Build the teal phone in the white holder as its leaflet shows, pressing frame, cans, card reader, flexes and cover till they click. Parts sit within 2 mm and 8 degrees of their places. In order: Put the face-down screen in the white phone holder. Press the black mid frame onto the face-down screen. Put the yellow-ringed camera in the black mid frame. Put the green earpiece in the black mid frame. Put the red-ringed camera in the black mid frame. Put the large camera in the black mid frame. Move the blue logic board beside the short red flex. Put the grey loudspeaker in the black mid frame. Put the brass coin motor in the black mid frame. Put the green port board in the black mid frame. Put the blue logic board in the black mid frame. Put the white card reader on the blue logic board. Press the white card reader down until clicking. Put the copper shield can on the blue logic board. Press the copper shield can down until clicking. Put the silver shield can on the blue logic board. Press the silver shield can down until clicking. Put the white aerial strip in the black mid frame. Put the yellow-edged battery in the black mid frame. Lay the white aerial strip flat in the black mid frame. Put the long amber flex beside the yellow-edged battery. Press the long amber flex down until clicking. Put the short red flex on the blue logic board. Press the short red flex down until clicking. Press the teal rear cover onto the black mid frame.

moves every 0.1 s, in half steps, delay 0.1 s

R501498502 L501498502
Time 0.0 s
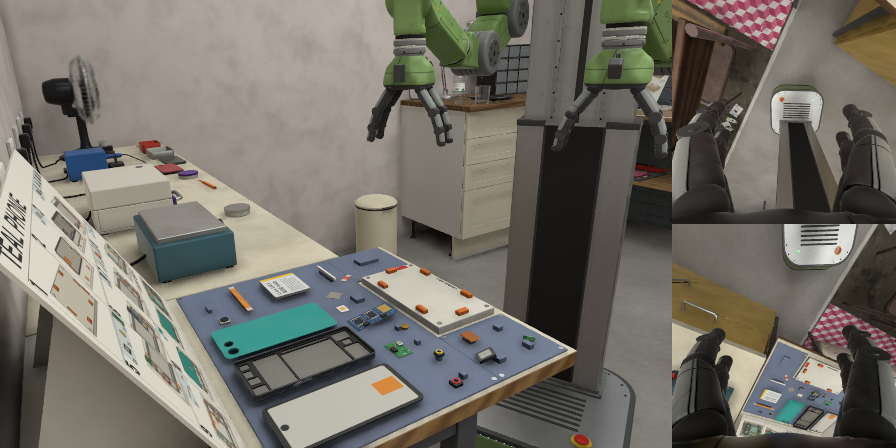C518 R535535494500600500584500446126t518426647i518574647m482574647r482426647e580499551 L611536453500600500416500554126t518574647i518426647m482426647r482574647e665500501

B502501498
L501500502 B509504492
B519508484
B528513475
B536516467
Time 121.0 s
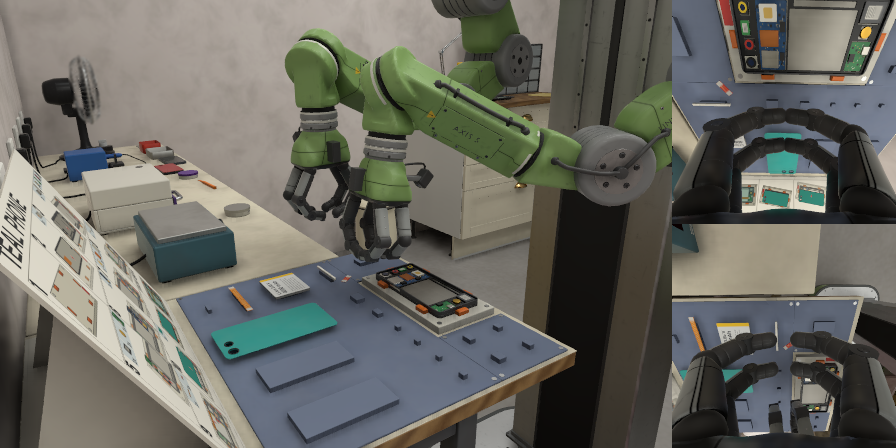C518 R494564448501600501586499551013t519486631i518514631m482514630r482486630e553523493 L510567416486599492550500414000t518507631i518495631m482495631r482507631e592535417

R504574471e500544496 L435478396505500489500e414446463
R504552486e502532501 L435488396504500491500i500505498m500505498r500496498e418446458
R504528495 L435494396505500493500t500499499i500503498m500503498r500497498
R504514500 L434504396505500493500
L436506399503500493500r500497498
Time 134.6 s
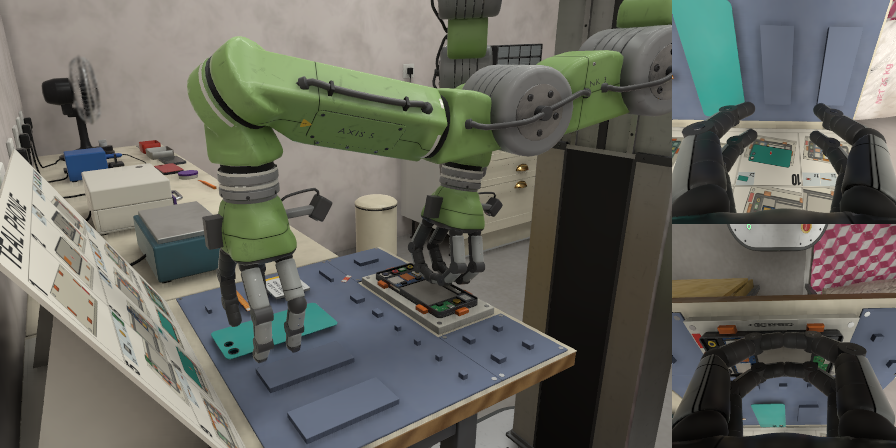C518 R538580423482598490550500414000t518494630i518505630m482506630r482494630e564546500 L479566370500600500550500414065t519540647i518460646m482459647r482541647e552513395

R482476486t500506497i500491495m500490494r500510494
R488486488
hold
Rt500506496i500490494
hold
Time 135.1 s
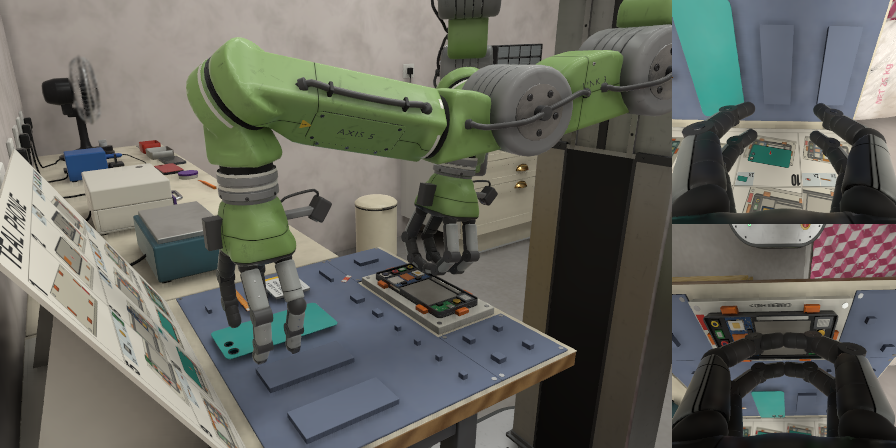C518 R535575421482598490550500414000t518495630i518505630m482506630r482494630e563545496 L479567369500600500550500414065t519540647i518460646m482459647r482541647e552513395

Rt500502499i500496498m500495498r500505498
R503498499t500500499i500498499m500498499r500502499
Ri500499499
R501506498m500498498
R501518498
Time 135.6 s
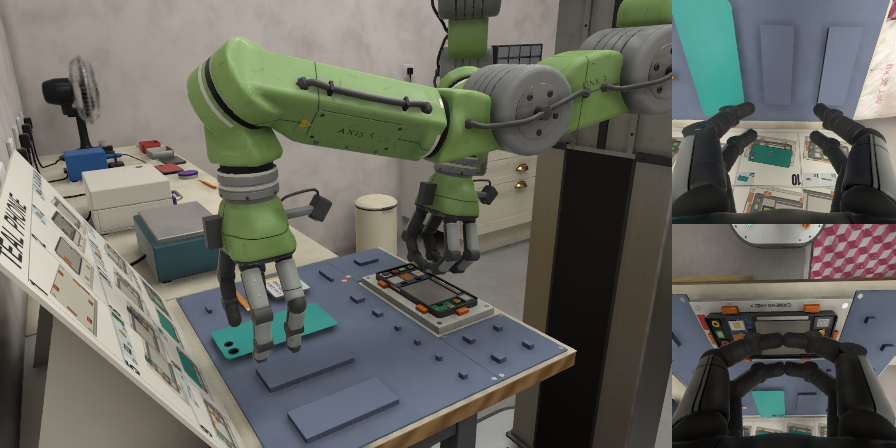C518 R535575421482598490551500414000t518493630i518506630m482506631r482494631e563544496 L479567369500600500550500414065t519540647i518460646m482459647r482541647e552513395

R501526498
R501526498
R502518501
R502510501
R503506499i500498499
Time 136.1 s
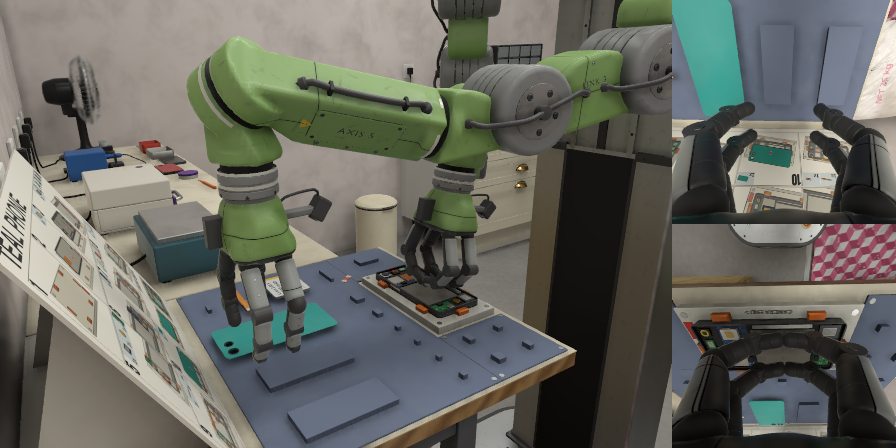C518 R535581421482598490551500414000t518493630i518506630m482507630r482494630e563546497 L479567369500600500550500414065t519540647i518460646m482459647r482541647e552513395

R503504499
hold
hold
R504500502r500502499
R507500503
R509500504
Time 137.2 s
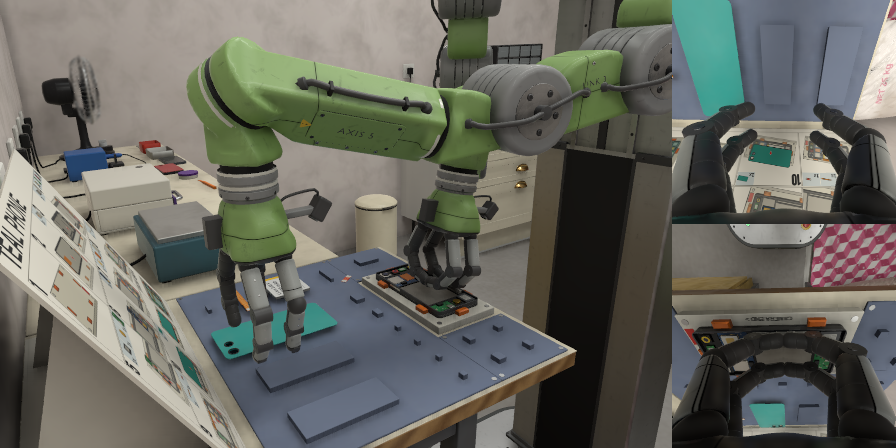C518 R536581422482598489550500414000t518494629i518505629m482506630r482494630e564547499 L479567369500600500550500414065t519540647i518460646m482459647r482541647e552513395

R510504507
R512504507i500490495m500490495r500510495
R515504511
R517504512
Rm500490494r500510494
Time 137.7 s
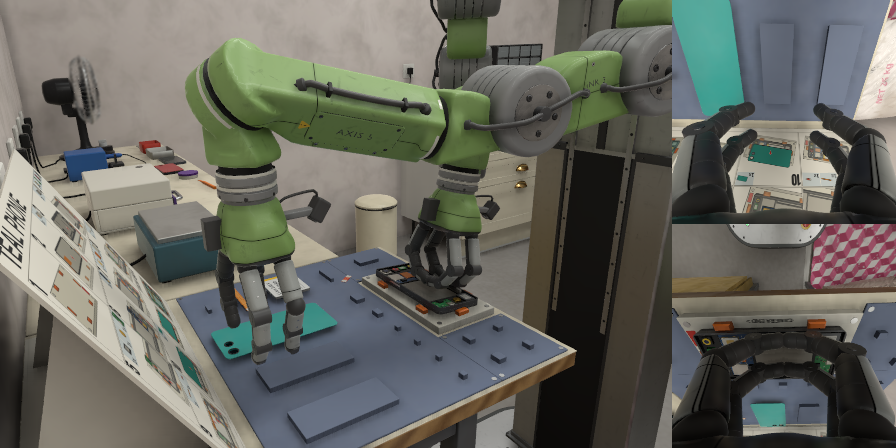C518 R537581422481598489550500413000t518495629i518505629m482506630r482494630e564547500 L479567369500600500550500414065t519540647i518460646m482459647r482541647e552513395

R506500502
R499484497t500504498i500493497m500493496r500507496
R492466492i500495498m500494497r500506497
R487466486i500493497m500493496r500507496
R483476484t500505497i500492495m500492495r500508495
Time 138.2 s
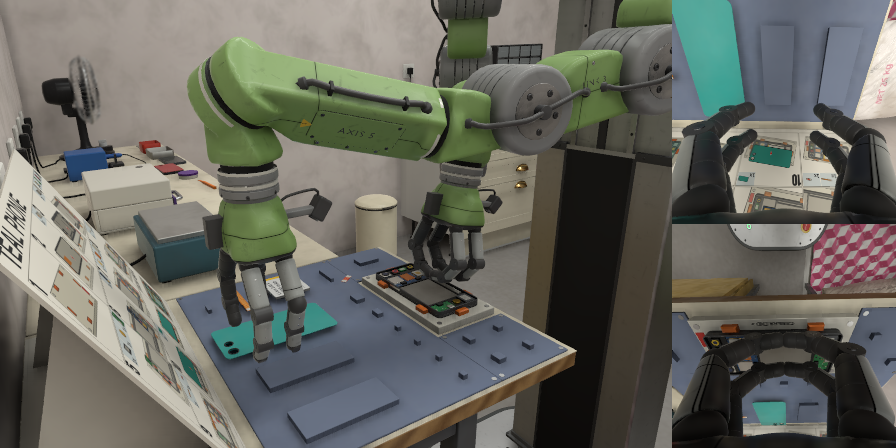C518 R538578423482598489551500414000t518494630i518505630m482506630r482494630e564546500 L479567370500600500550500413065t519540647i518460646m482459647r482541647e552513395

R488486488i500491494m500491494r500509494
Rt500506496i500490494m500490494r500510494
hold
Rt500503499i500496498m500495498r500505498
R503498499t500501500i500498499m500498499r500502499
R500490500500498500500t500500499
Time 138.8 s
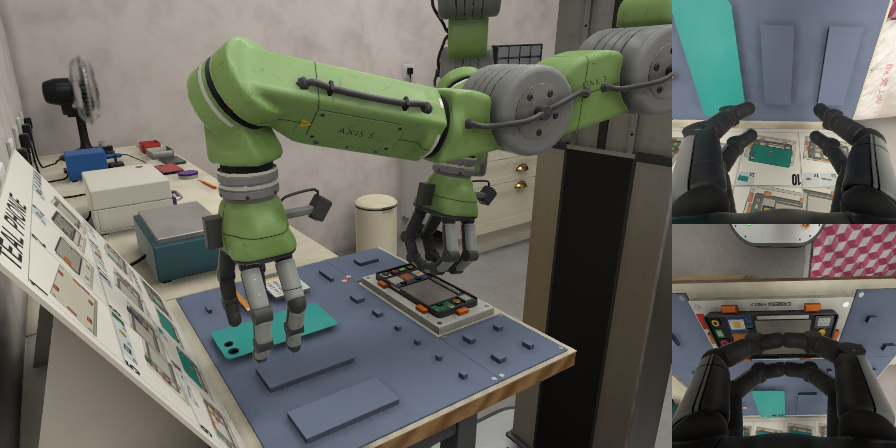C518 R535575421482598489550500414000t518494630i518505630m482506630r482494630e563545496 L479566369500600500550500414065t519540647i518460646m482459647r482541647e552513395

R496480500500494500500i500499498r500502498
R481480503501480498500t500494501i500506501m500505501r500495501
R465484507503464497500t500481504i500520504m500519504r500481504
R450490511506452496500t500473504i500528504m500528504r500472504
R441492512507444494500t500478503i500524503m500524503r500476503
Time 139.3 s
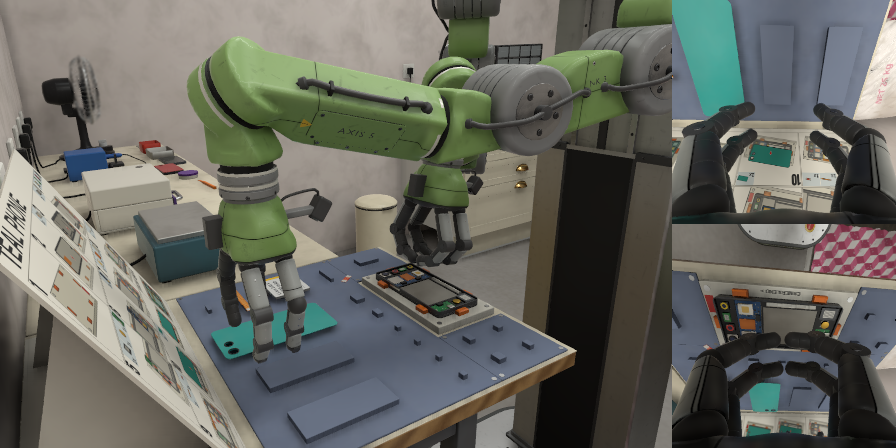C518 R529571422486598488566500425021t518481633i518517633m482517633r482483633e562542495 L479567369500600500550500414065t519540647i518460646m482459647r482541647e552513395

R437494510506440496500t500489501i500514501
R437494510506440496500
R436498512507440499500i500501500m500501500r500499500
R434498513507440499500
R432500512508440501500
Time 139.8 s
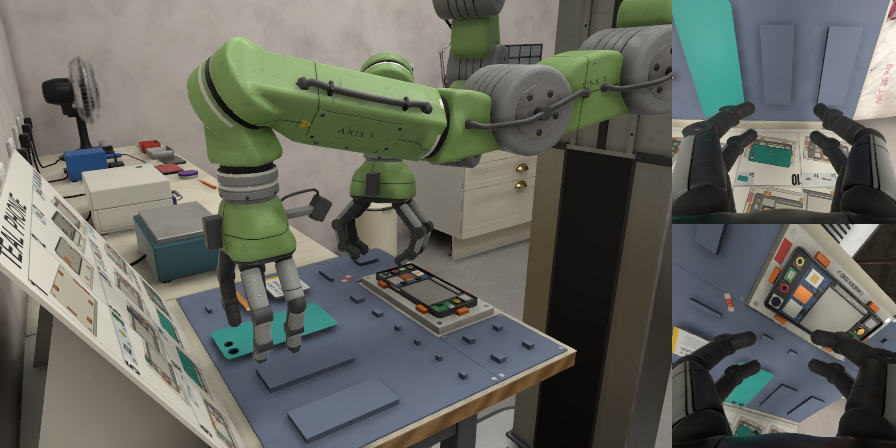C518 R514570425496599488593499464055t518464635i518535635m482535635r482465635e557538491 L479567369500600500550500414065t519540647i518460646m482459647r482541647e552513395

R430502511508440501500
R429506513508440501500e459468474 Le496500498
R426508514507440503500
R425512514507442503500
R425516514507446505500
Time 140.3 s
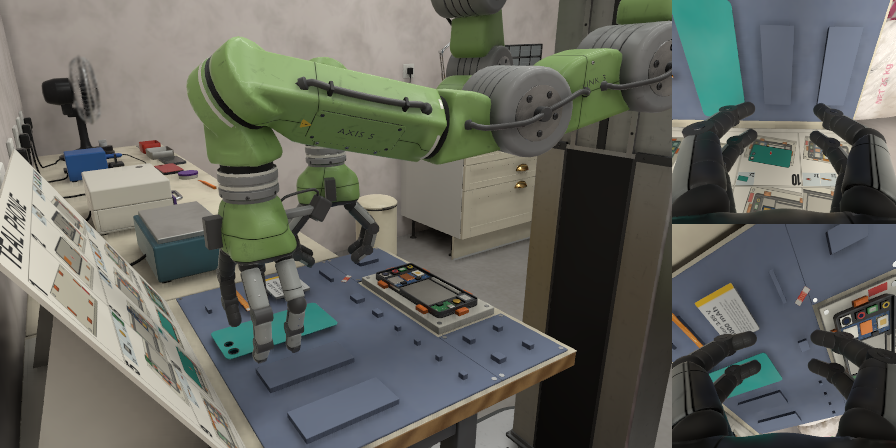C518 R495572428502600495598499517055t518465635i518535635m482535635r482465635e547530484 L479566369500600500550500414065t519540647i518460646m482459647r482541647e552513395

R432518512507456505500
R445520511505470504500
R465516507500484504500
R481512503498492504500
R493504501
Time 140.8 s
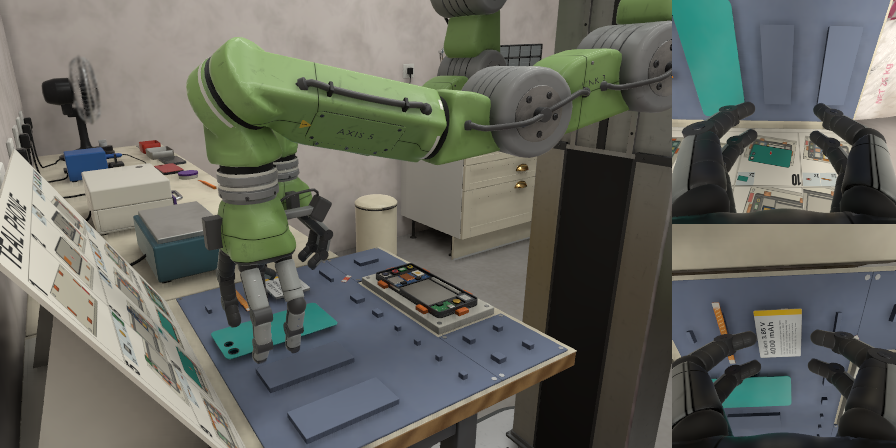C518 R478577432501600500587499549055t518465635i518535635m482535635r482465635e538527480 L479567369500600500550500414065t519540647i518460646m482459647r482541647e552513395

hold
hold
hold
R503504499
R503512499
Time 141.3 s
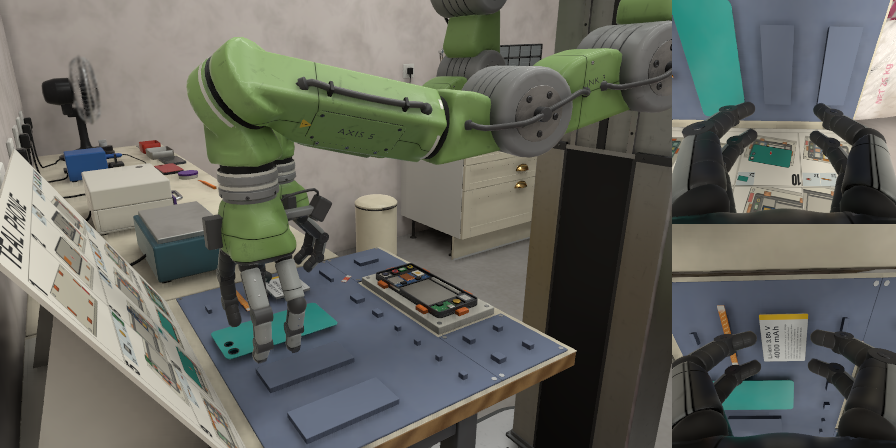C518 R477578432500600499586500551055t518465635i518535635m482535635r482465635e537528480 L479567369500600500550500414065t519540647i518460646m482459647r482541647e552513395

R502520501
R502526501
R502524501
R503516499t500502497i500497496m500497496r500503496
R503506499t500503498i500497499m500498499r500503499
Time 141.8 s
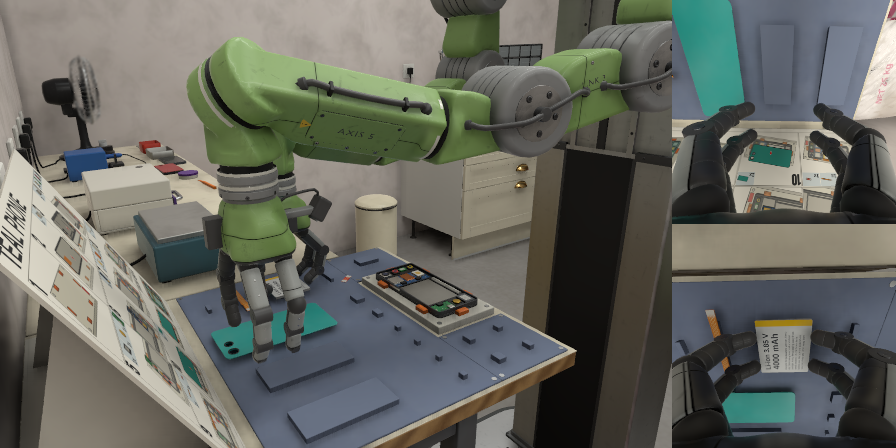C518 R477583432500600499586500550055t518465635i518535634m482535635r482465635e537530480 L479567369500600500550500414065t519540647i518460646m482459647r482541647e552513395

Rt500505498i500493499m500494499r500506499
R503500499502500501500t500505499i500493500m500493500r500506500
Ri500492499m500493499r500507499
Rt500506498i500491498m500492498r500508498
Rm500491498r500509498
Rt500507497i500489497m500490497r500510497
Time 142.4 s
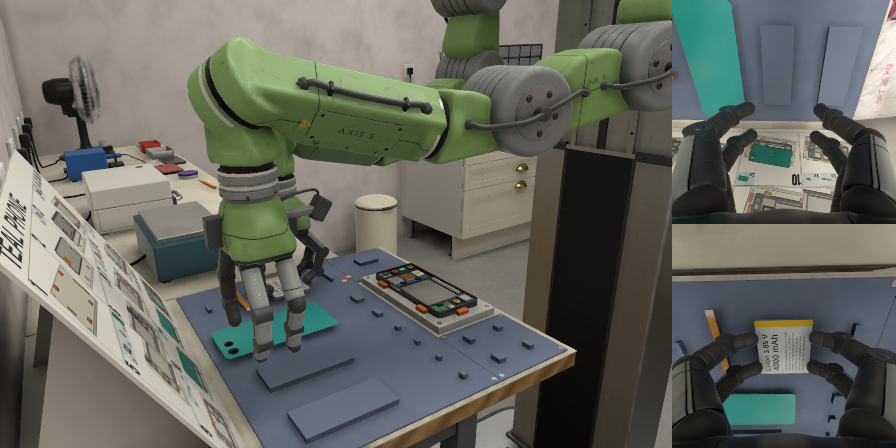C518 R477584432500600500586500550051t518467633i518533634m482533634r482467634e537530480 L479567369500600500550500414065t519540647i518460646m482459647r482541647e552513395

Rt500508497i500488496m500488497r500511497
R504500500
R509484499t500509497i500486496m500486496r500513496
R523466497
R560458486t500511496i500484495m500484495r500515495
R600466480
R624478475t500512496i500482494m500482495r500517495
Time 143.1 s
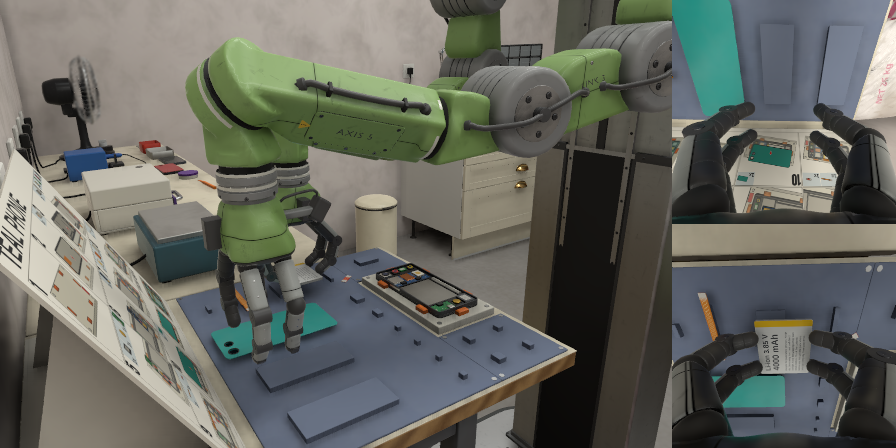C518 R485578430499600500586501550051t518467634i518533634m482533634r482467634e541529481 L479567369500600500550500414065t519540647i518460646m482459647r482541647e552513395

R634488470
R637496469
R637500469t500513495m500482493r500518493
R627506472
R615512475
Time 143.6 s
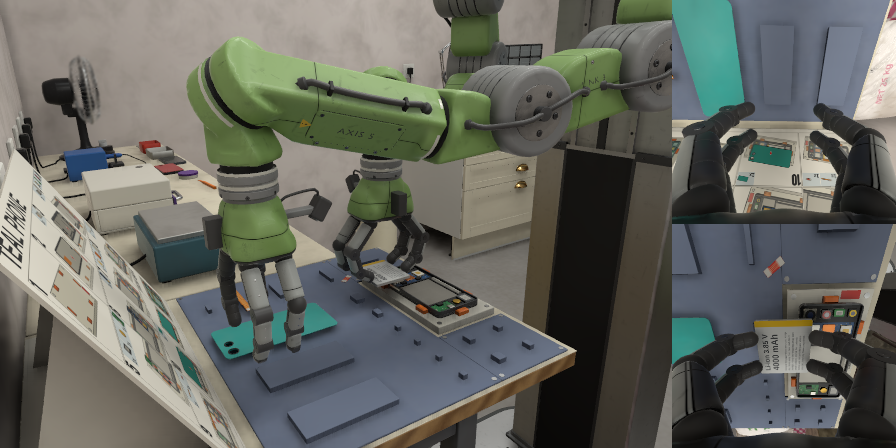C518 R519575423499600500586501550051t518467634i518533634m482533634r482467634e556532487 L479567369500600500550500414065t519540647i518460646m482459647r482541647e552513395

R579518484
R545520491
R519512495
hold
hold
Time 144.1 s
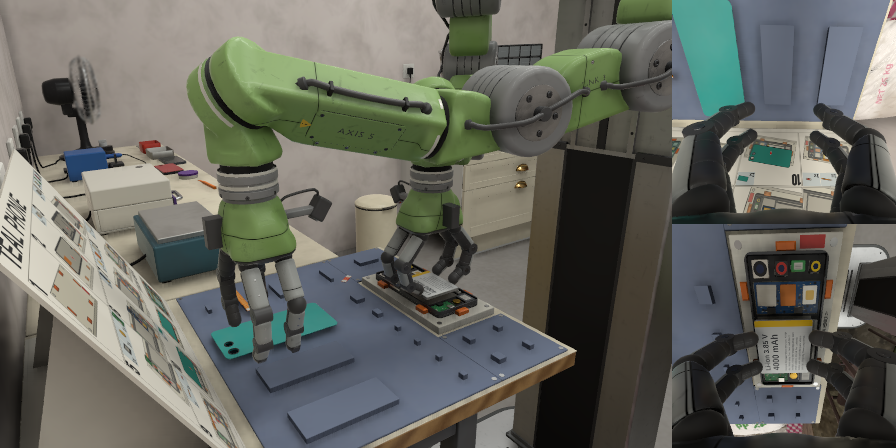C518 R533579420499600500586500550051t518467634i518533634m482533634r482467634e560535490 L479567369500600500550500414065t519540647i518460646m482459647r482541647e552513395

hold
R504502502498500499500
R504506502
R503508499
R503506499
R503504499
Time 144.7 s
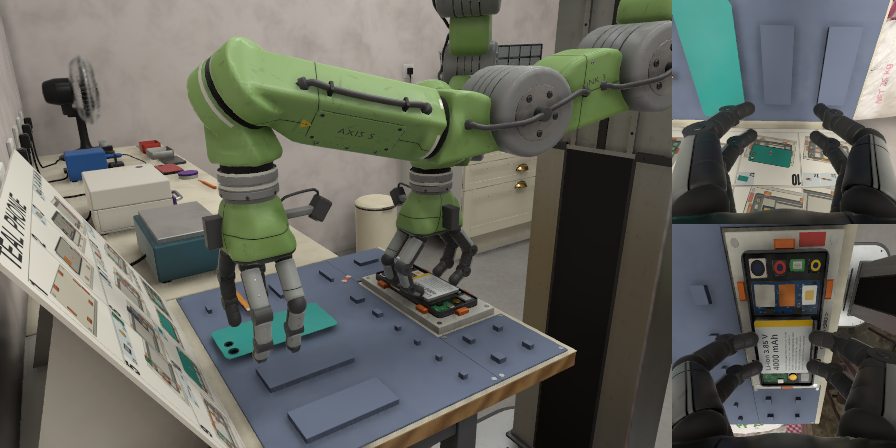C518 R533580420500600499586500550051t518467634i518533634m482533634r482467634e560535490 L479567369500600500550500414065t519540647i518460646m482459647r482541647e552513395

hold
hold
hold
R503496499
hold
hold
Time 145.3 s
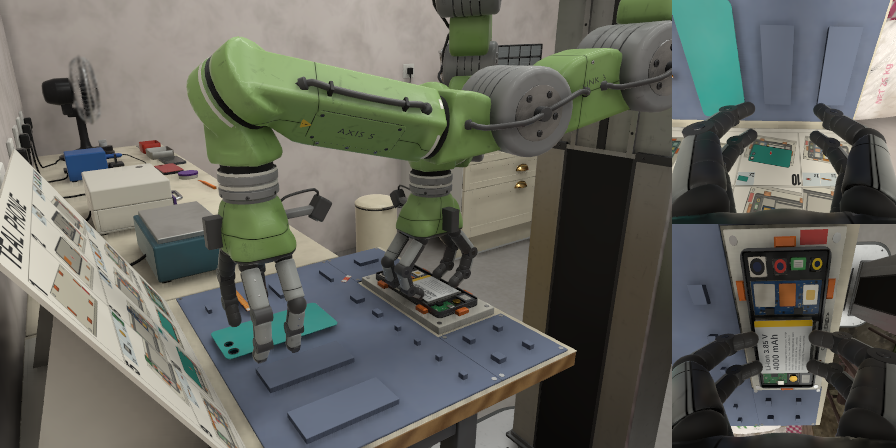C518 R533580420500600499586500550051t518467634i518533634m482533634r482467634e560536490 L479567369500600500550500414065t519540647i518460646m482459647r482541647e552513395

R502498501500502500500
hold
hold
R504500500
R504502500
hold
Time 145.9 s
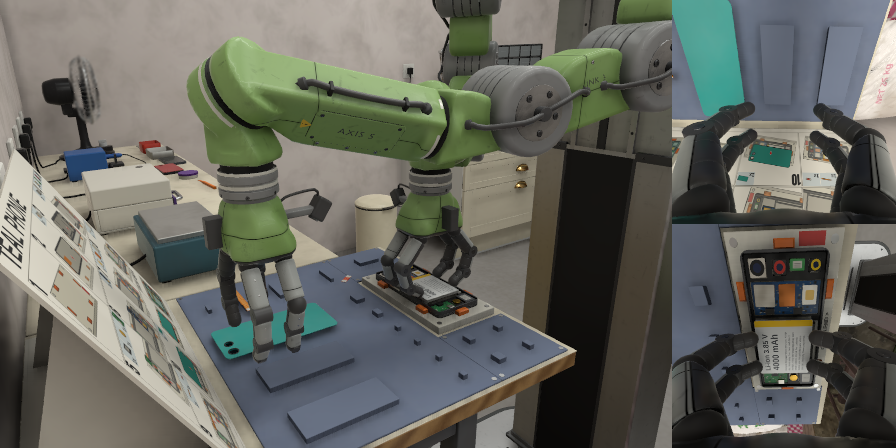C518 R533580420500600499587500550051t518467634i518533634m482533634r482467634e560536490 L479567369500600500550500414065t519540647i518460646m482459647r482541647e552513395

hold
hold
hold
R501498498
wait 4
R504500502
hold
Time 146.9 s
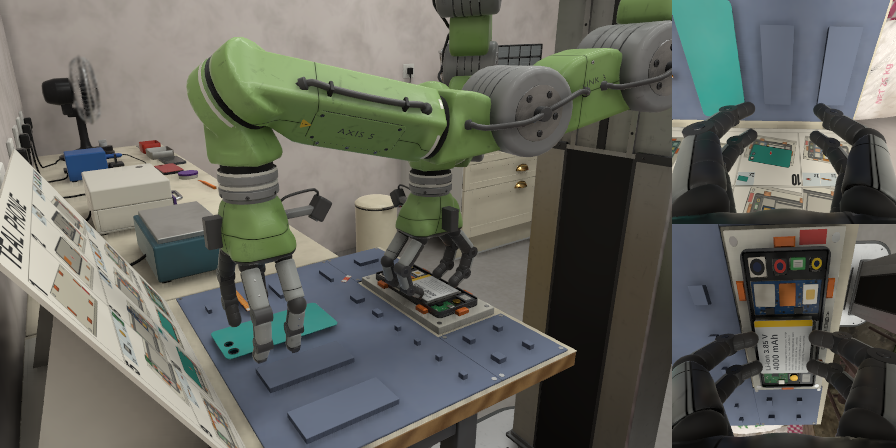C518 R533581420500600499587500550051t518467634i518533634m482533634r482467634e560536490 L479567369500600500550500414065t519540647i518460646m482459647r482541647e552513395

hold
hold
R503496499t500506498i500490497m500490497r500509498
R503494499t500499500i500499500m500499500r500501500
Rt500499501i500501501m500501501r500499501
Rt500499502i500502502m500502502r500499502
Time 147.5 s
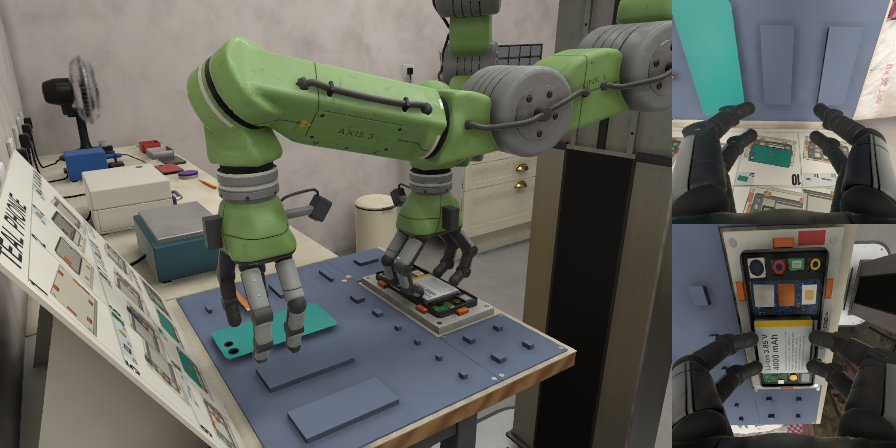C518 R533580420500600499587500550051t518467634i518533634m482533634r482467634e560536490 L479567369500600500550500414065t519540647i518460646m482459647r482541647e552513395

Rt500499502
Rt500499501r500499501
Rm500501500r500499500
Rt500499500i500501500
R500496500r500499500
R492486499r500499500
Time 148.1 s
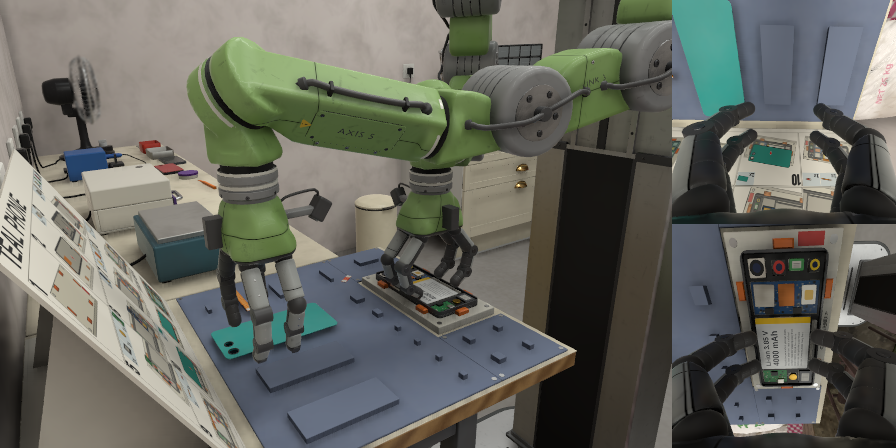C518 R533580420500600499587500550055t518465636i518535636m482536636r482465636e560535490 L479567369500600500550500414065t519540647i518460646m482459647r482541647e552513395

R477474499498498499500t500502497i500497496m500498496r500502496
R442474497494498498500t500509495i500492495m500492495r500508495
R408482498493500497500t500511496i500488496m500488496r500511496
R383490498492500494500i500489498m500489498r500510498
R374494499490500493500t500504499i500489499m500490499r500510499 L504500500t500497500i500503500m500503500r500497500
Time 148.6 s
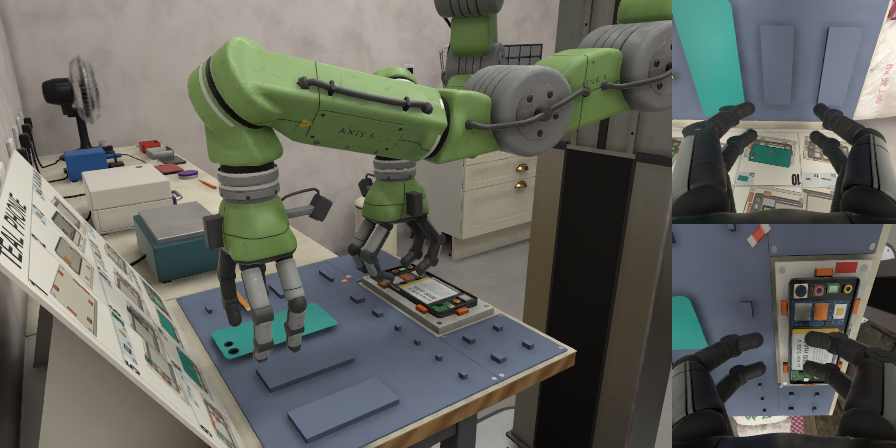C518 R518575419503600495586500550037t518474631i518527631m482527631r482473631e556533487 L479566369500600500550500414065t519540647i518460646m482459647r482541647e552513395

R370496499489500495500t500502499i500495499m500494499r500506499 L514496508t500495500i500505500m500505500r500495500
R370498499488500497500t500507500i500495500m500494500r500505500 L526492520t500495500i500505500m500505500r500495500
R373502498488500497500t500506500i500495500m500495500r500505500 L547490542499500502500t500495500i500505500m500505500r500495500
R374504499490500498500t500503500m500496500 L568488559498500504500i500504500m500504500r500496500
R383506498492500499500t500503500r500503500 L585490575498500506500t500491498i500512498m500513498r500487498
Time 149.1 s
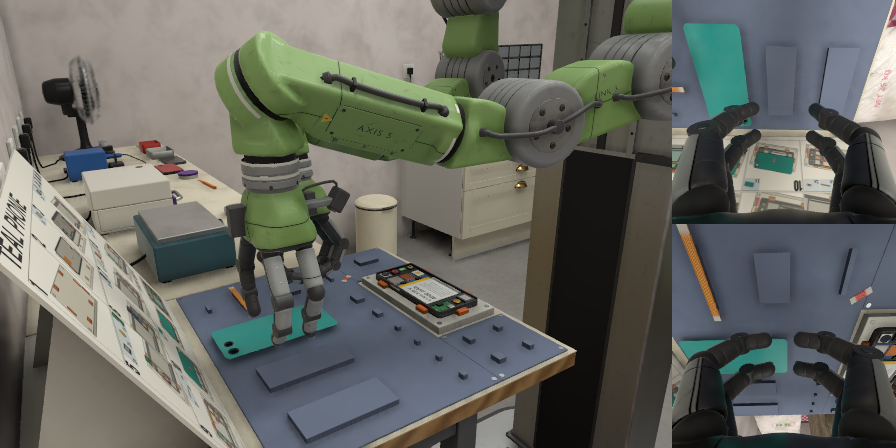C518 R484576419509599486586499551020t518481631i518517631m482517631r482483631e539530478 L485565375498600499550500414053t519534647i518465647m482465647r482535647e557517398

R397506497494500499500t500503500e452488484 L597492585498500506500t500497500i500503500m500503500r500497500e596534550
R427508497t500500499i500498499m500497499r500503499 L601496589496500505500t500502500i500498500m500498500r500502500
R455506498t500503498i500493497m500493497r500508497 L601498589496500505500i500495501m500495501r500505501
R481502498t500501499i500499499m500498499r500502499 L599502588495500507500
Rt500502501i500502501m500502501r500498501 L599506588497500507500
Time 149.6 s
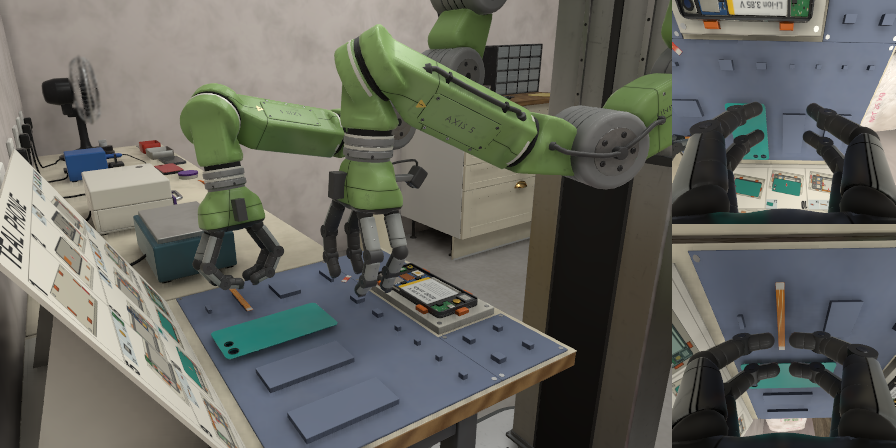C518 R463578419511598483586499551011t518484629i518512629m482511629r482489629e521524472 L509563397491599495550500414049t519533646i518468646m482468647r482532646e584527410

Rt500500501 L599512588497500507500
L598518585495500507500
R503500499 L587530576495500507500
Rr500499500 L571540563498500506500
L544540539
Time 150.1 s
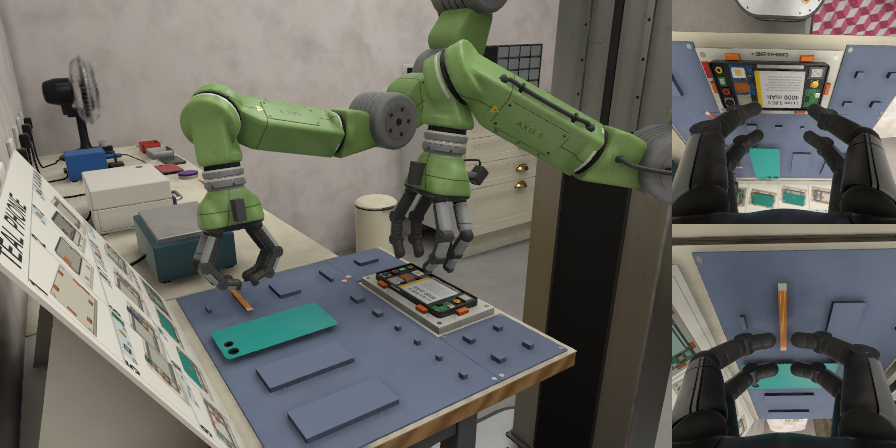C518 R463578419510598483586500551014t518485630i518515630m482514630r482486631e521524472 L532568418482598489550500414050t519533646i518467647m482467647r482533647e612535415

L522534516
L509520504
hold
hold
hold
hold
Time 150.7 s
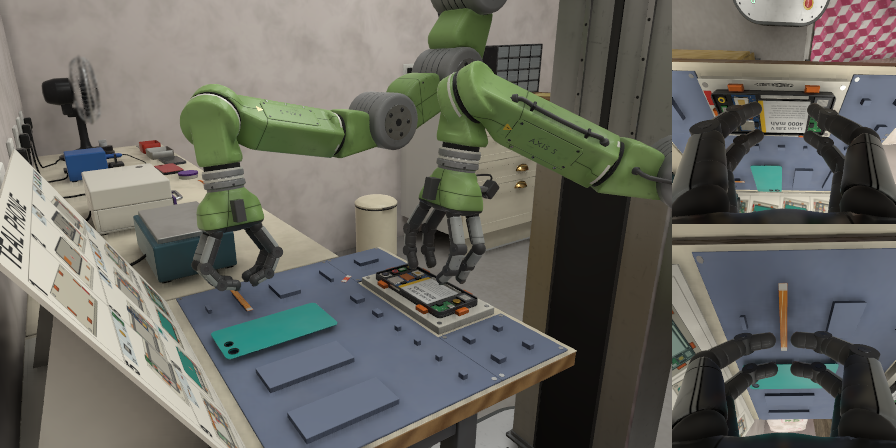C518 R463578418510598483586500551014t518485630i518515630m482514630r482485631e521524472 L537574422482598490550500414050t519533646i518467647m482467647r482533647e619539414

L503504499
L503508499
L503512499
L503512499499500502500
L503512499
L502508501
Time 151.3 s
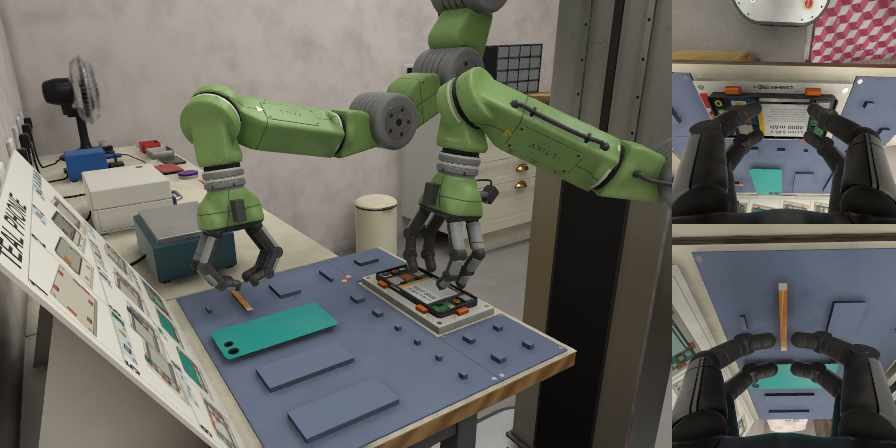C518 R463578418510598483586500551014t518485630i518515630m482514630r482485631e521524472 L537576422482598490550500414050t519533646i518467647m482467647r482533647e620540414

L502504501
hold
hold
hold
Lt500495500i500505500m500505500r500495500
hold
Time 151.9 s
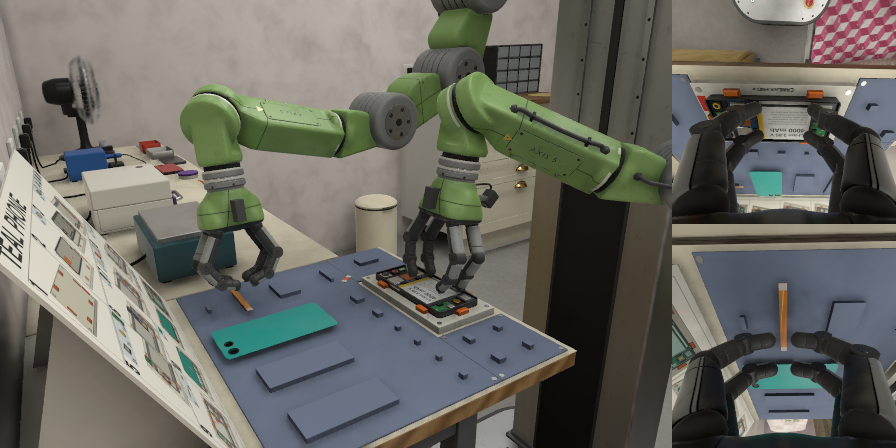C518 R463578418510598483586500551014t518485630i518515630m482514630r482485631e521524472 L536577422482598490550500414049t519532646i518468647m482468647r482532647e620540414

L503500499t500495500i500505500m500505500r500495500
Lt500499500
Lt500495499i500507498m500508498r500492498
Lt500499500i500502500m500502500r500498500
Lt500496499i500506499m500506499r500494499
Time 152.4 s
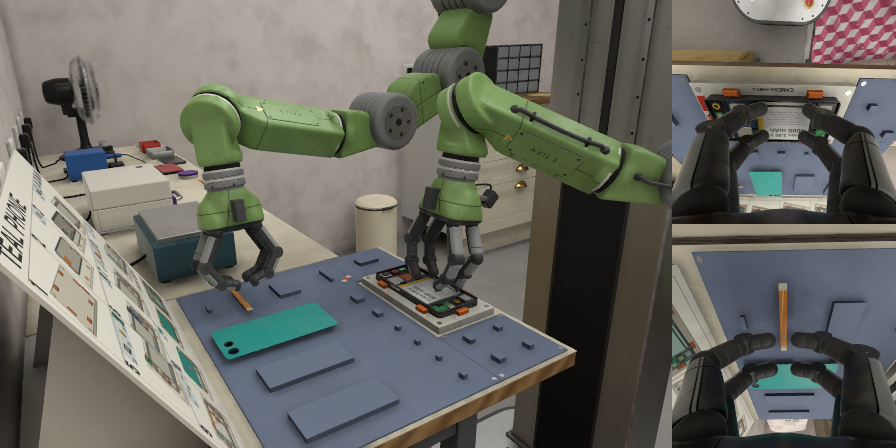C518 R463578418510598483586500551014t518485630i518515630m482514630r482485631e521524472 L537577422482598490550500414035t519526646i518475646m482476646r482524646e620540414

Lt500500501i500498501m500498501r500502501
hold
hold
L503498499m500498500r500502500
R503490499e496500498 L503490499e497488501
R503474499e498462499 L503476499e497472501
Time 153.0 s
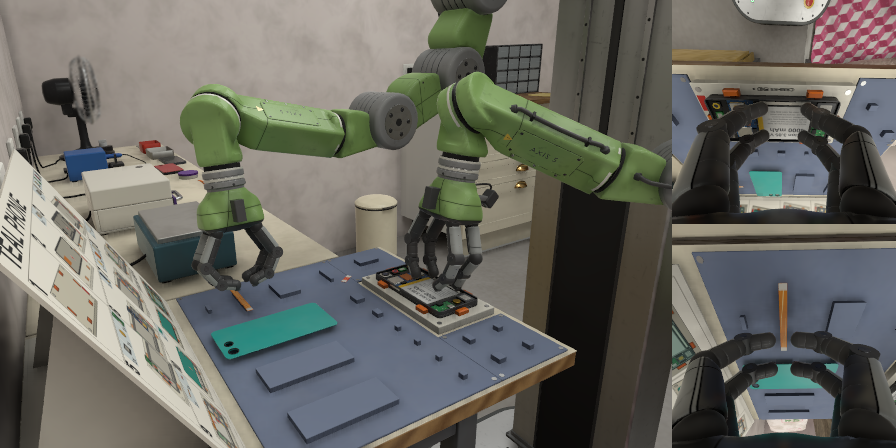C518 R463578419510598483586500551014t518485630i518515630m482514630r482485631e521524472 L536577422482598490550500414036t519526647i518474647m482474647r482525647e620540414

R503458499e498442499 L503460499e497458501
R504446500e497436501 L503448499e497448501
R504440502e498444499 L504442500e496446500
R502436501e496444498 L502438501e495446502
R503444499e496448498 L502444501e495450502
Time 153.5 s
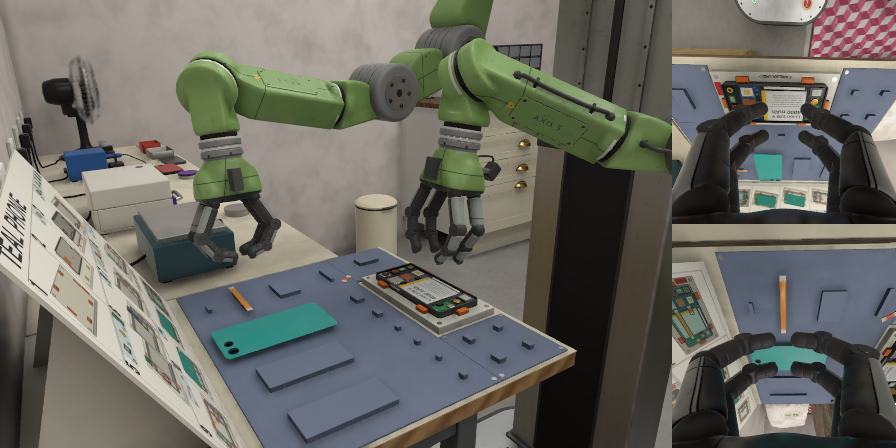C518 R463563419510598482586500551014t518485630i518515630m482514631r482485631e521510472 L536563422482598490550500414036t519526647i518474647m482474647r482526646e620526414

R503452499e496452498 L503452499e496454500
R503460499e496456498 L503462499e497458501
R503474499e496464500 L503474499e500466500
R503488499
hold
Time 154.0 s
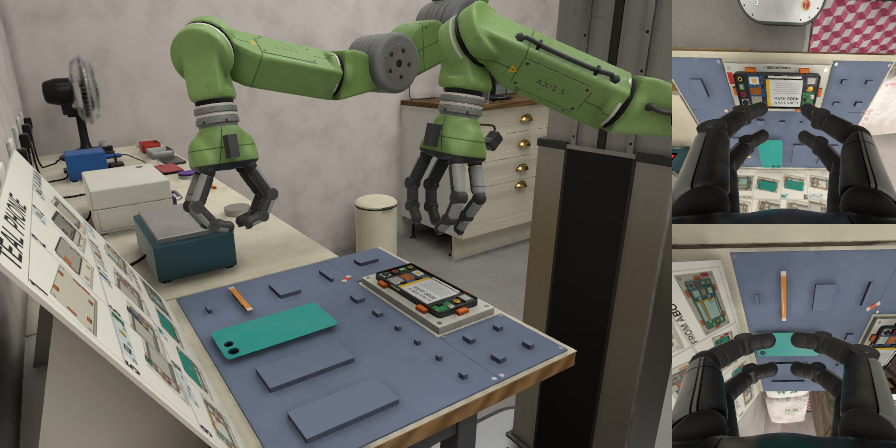C518 R463555418510598483586500551014t518485630i518515630m482514631r482485631e521501472 L537555422482598489550500414036t519526647i518474647m482474647r482526646e620518414

hold
hold
hold
L506500501502500496500t500504500i500496500m500496500r500504500
L507502503507500490500t500509500i500491500m500491500r500509500
L507506503510500481500i500492500m500492500r500508500
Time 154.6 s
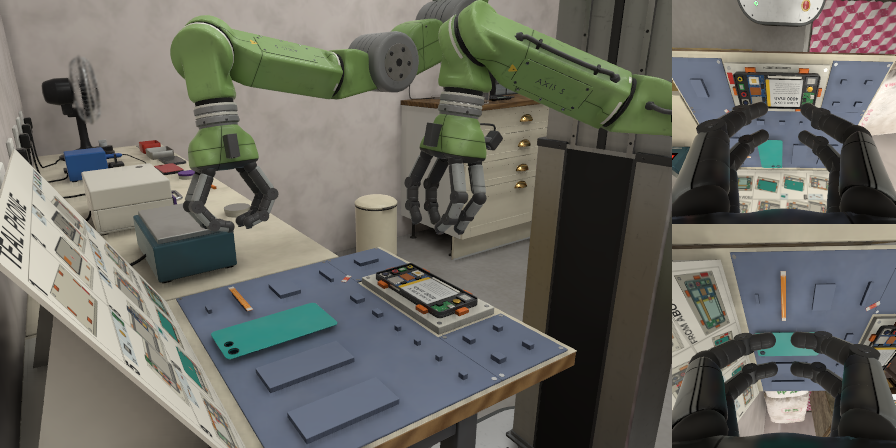C518 R463555418510598483586500551014t518485630i518515630m482514631r482485631e521500472 L537555422483598490550500414037t519527647i518473647m482473647r482527646e620517414

L506508501515500474500
L508510501519500467500
L508512501522500464500
L507516503523500462500
L506518502523500462500
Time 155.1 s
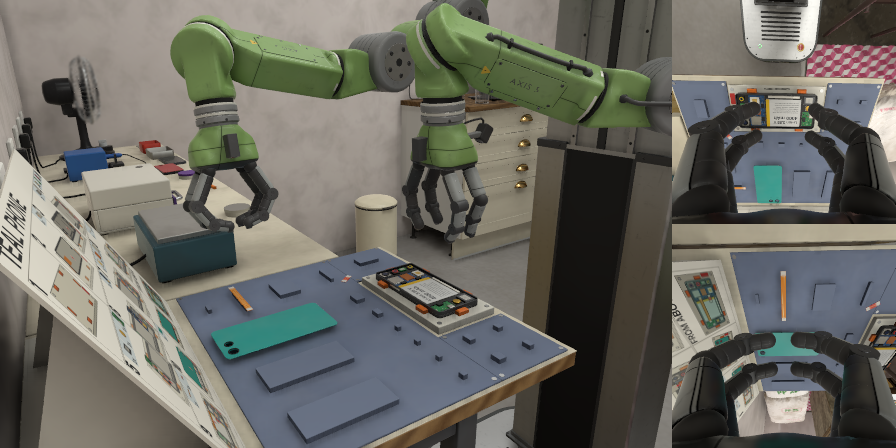C518 R463555418510598483586500551014t518485630i518515630m482514631r482485631e521500472 L539558423508600504550500413053t519534647i518466647m482466647r482534646e610513415

L506520502522500464500
L508522501522500464500
L508528501522500464500
L508534501522500464500
L508542501518500468500
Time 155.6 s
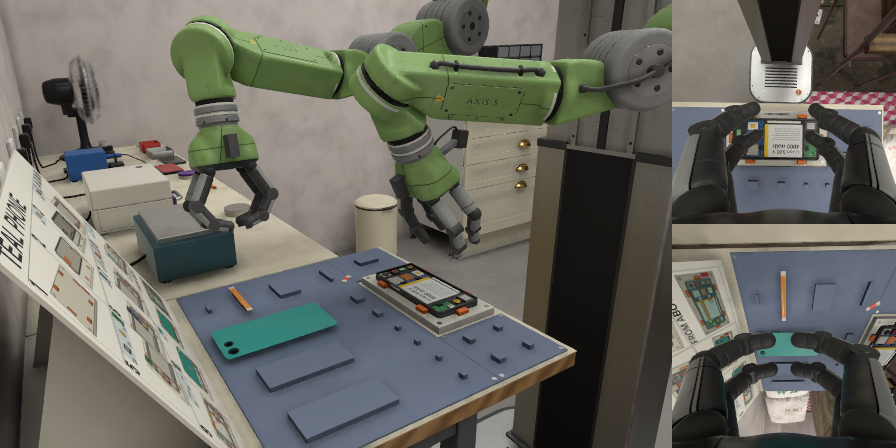C518 R463555418510598483586500551014t518485630i518515630m482514631r482485631e521500472 L541563425540588523550500413053t519535647i518466647m482466647r482534646e593504414

L509546499515500476500
L506538501508500486500
L504524500
L504512500
hold
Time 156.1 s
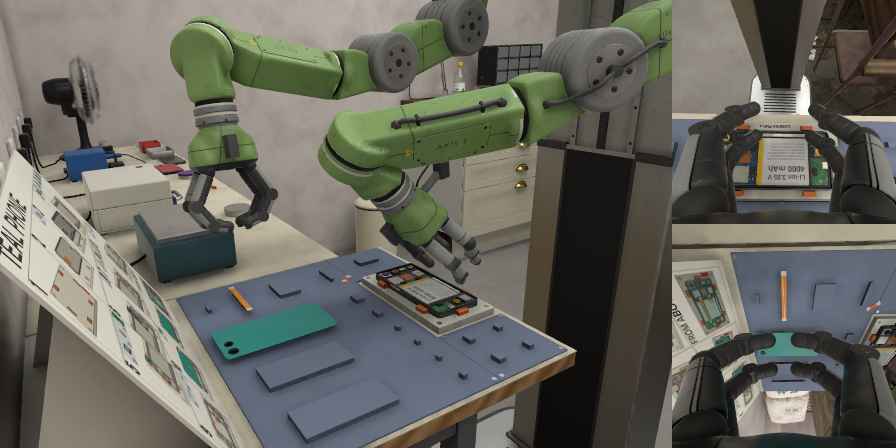C518 R463555418510598483586500551014t518485630i518515630m482514631r482485631e521500472 L542573425557576532550500413053t519535647i518466647m482466647r482534646e581504412

hold
hold
hold
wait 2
L503498497
hold
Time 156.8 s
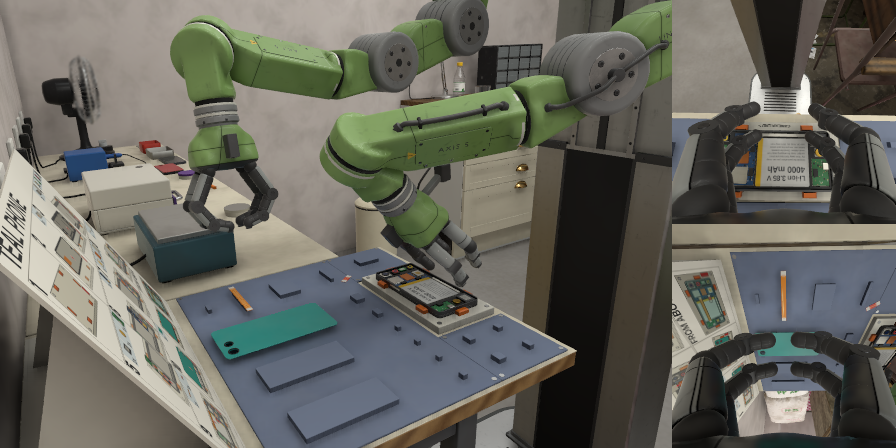C518 R463555418510598483586500551014t518485630i518515630m482514631r482485631e521500472 L542573425556576532550500413053t519535647i518466647m482466647r482534646e582505412

hold
hold
L503504499
L503508499
L503510499
L503510499e494502499
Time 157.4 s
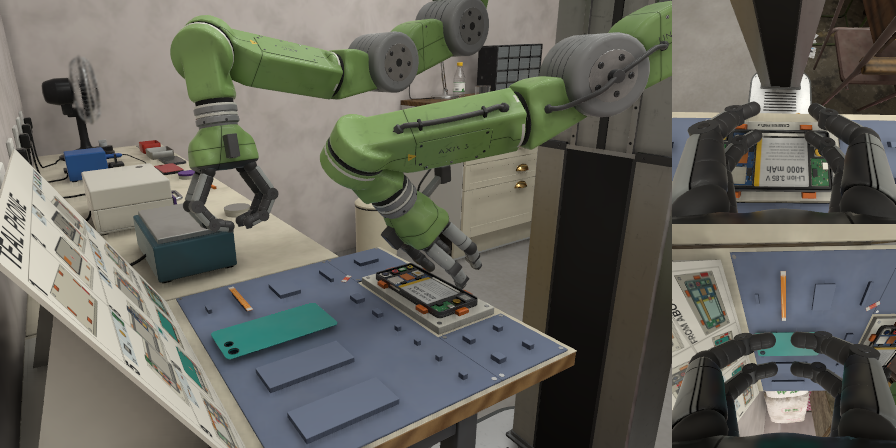C518 R463555418510598483586500551014t518485630i518515630m482514631r482485631e521500472 L542574425556576532550500413053t519535647i518466647m482466647r482534646e582506412

L503510499e492498499
L502508501e494498499
Le496500500
L504502500
hold
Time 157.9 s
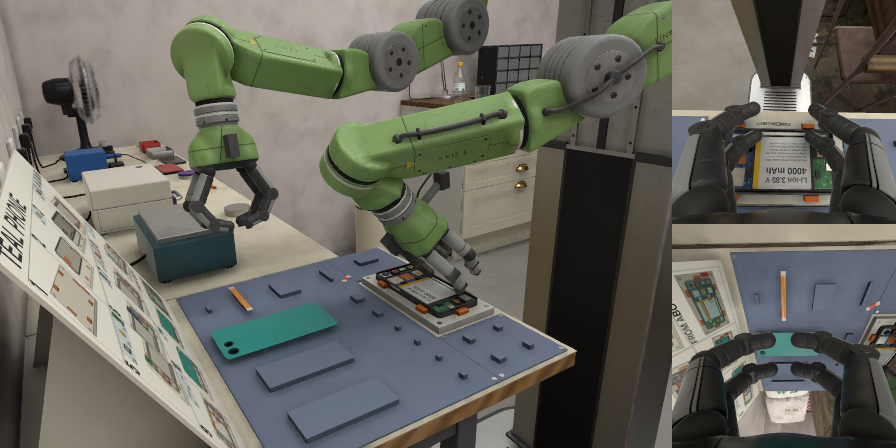C518 R463555418510598483586500551014t518485630i518515630m482514631r482485631e521500472 L542576425556576532550500413053t519535647i518466647m482466646r482534646e581506412

hold
Lt500494499i500505500m500505500r500495500
hold
Re496500498 L504500500t500495500i500505500e494494499
Lt500497500i500504500m500505500r500495500
Lt500500501i500501500m500501500r500499500
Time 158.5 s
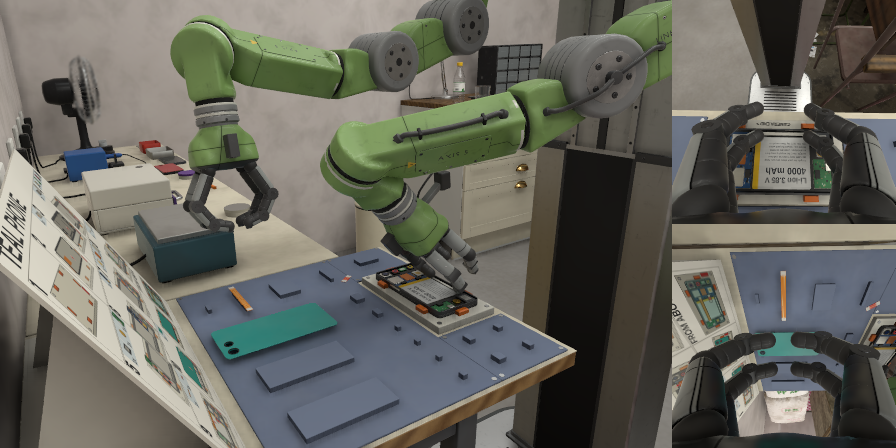C518 R463555418510598483586500551014t518485630i518515630m482514631r482485631e521500472 L542576425556576532550500413043t519529646i518470647m482468647r482531646e581505412

Lt500497499i500505499m500506499r500495499
Lt500494499i500509498m500511498r500490498
Lt500494498i500509498
Lt500497499
Lt500504501i500495502m500505500r500496500
